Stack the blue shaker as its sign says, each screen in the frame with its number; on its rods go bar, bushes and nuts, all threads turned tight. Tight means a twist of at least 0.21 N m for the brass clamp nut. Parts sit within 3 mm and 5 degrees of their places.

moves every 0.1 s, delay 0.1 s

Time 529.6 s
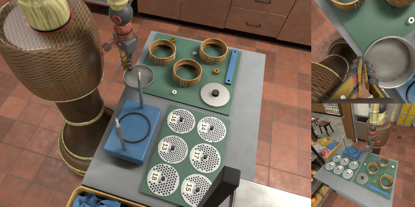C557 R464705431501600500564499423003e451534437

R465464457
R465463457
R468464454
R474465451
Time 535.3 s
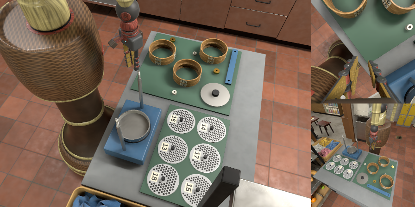C557 R471706440500600500564500423026e455533440

R524504560
R523504561
R523504561
R523504559
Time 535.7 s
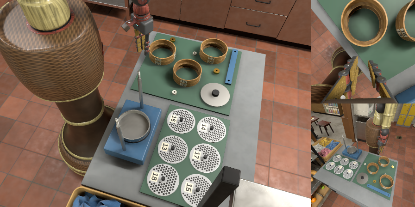C557 R481708465500600499564499423026e460536460

R522503555
R519503548
R513502535
R508501521
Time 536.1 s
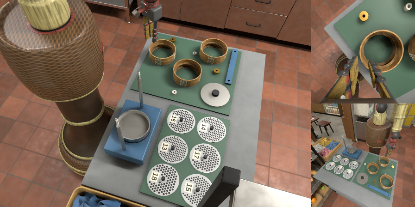C557 R490710486500600499564499423026e461540476

R504499509
hold
hold
hold
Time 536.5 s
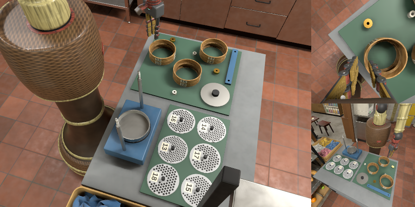C557 R491710490500600500564500423026e462541479

hold
hold
R500499499
R500499498
hold
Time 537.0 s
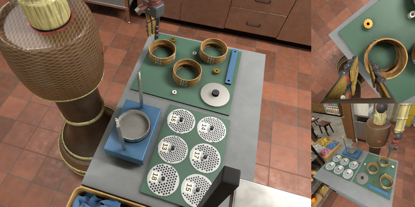C557 R492710490500600500564500423026e462541479

hold
hold
R498503495
R497509493
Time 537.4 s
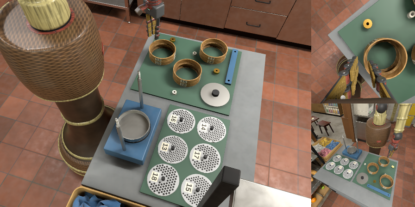C557 R492711490500600500564500423026e462542479

R497517493
R498521496500500500474
R498520498
R499515499
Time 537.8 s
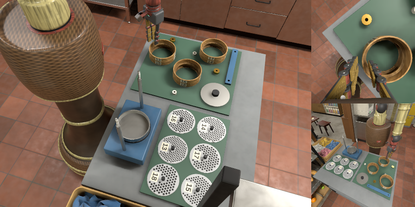C557 R491718488500600500564500423026e466547479

R500507499
hold
R498498499
hold
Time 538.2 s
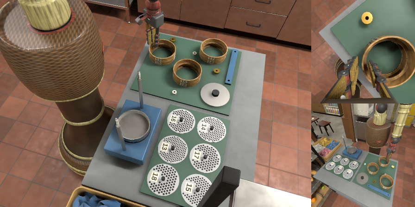C557 R491722488500600500564500423026e468550480

hold
hold
hold
hold
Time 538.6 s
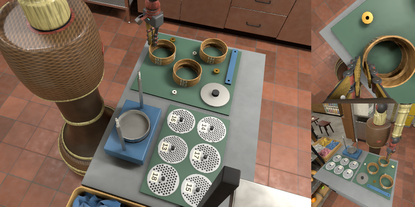C557 R491722488500600500564500423008e468550480

hold
R499491499
R499481498
R496469493
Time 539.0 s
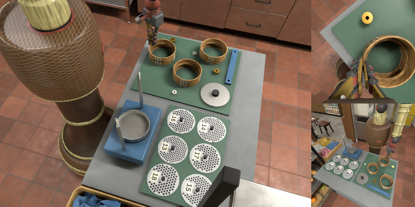C557 R491718488500600500564500423002e467548479

R491464485
R481470470
R472482455
R467492446
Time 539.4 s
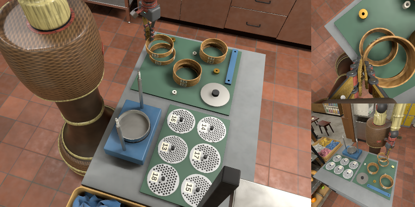C557 R484707477500600500564500423002e459537470

R466495443
R465496442
R464496442
R463496442
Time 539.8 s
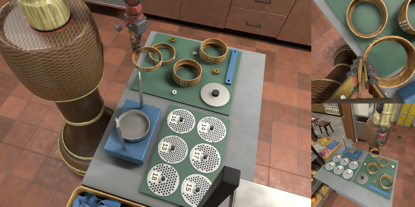C557 R470705453501600500564499423002e456533453

R463496442
R465494442
R466493441
R466493441
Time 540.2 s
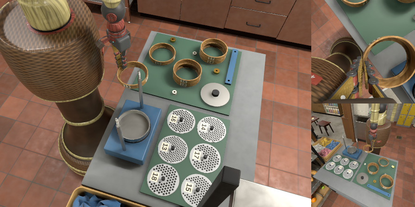C557 R455705430501600501564501423002e449531431

R467493441
R474493438
R485494435
R504495436
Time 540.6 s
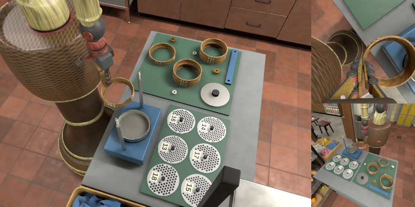C557 R445703409501600501564500423002e440530415

R522496439
R536496448
R542497455
R537498465
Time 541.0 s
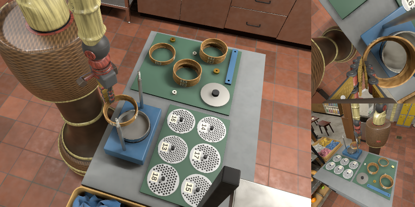C557 R452702388499600500564500423002e443529398

R526499479
R511498491
R502499499
hold
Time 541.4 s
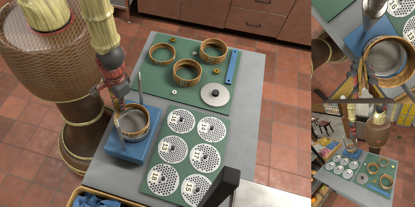C557 R462702380500600500564500423002e447531396

R500499500
hold
hold
hold
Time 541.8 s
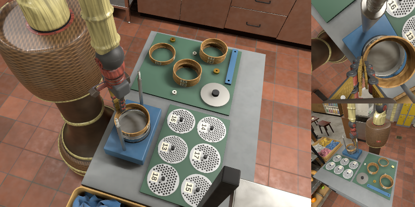C557 R462702380500600500564500423002e447531395

hold
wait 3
R499498502
R498498502
R498498502
